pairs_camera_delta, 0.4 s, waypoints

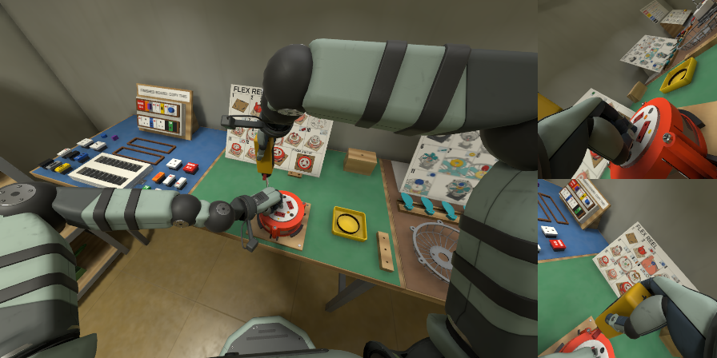R -15 -70 462, -15 68 71, 3 -72 70, 34, tips 21 19 104, 17 67 105, 3 65 105, -10 63 101. L 33 84 542, 40 37 84, -68 74 0, 0, tips 18 -37 68, 14 -42 105, 5 -36 62, -9 -34 56. Base. Camera 521, 0 -69 -72

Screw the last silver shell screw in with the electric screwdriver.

R: position x=+1 y=+5 z=+6 rotation rx=-0.5 ry=+0.3 rz=+0.6 grip=-15 thumb thumb_x=-4 thumb_y=+37 thumb_z=-16 index index_x=+0 index_y=-24 index_z=-6 middle middle_x=+0 middle_y=-12 middle_z=-3 ring ring_x=+0 ring_y=-4 ring_z=-1 | L: position x=+0 y=+5 z=+8 rotation rx=-0.4 ry=-0.5 rz=+0.7 thumb thumb_x=+0 thumb_y=+0 thumb_z=+0 index index_x=-1 index_y=-3 index_z=+0 middle middle_x=+0 middle_y=+0 middle_z=+0 ring ring_x=+0 ring_y=+0 ring_z=+0 | base forward=+0 left=+0 turn_left=+0.1
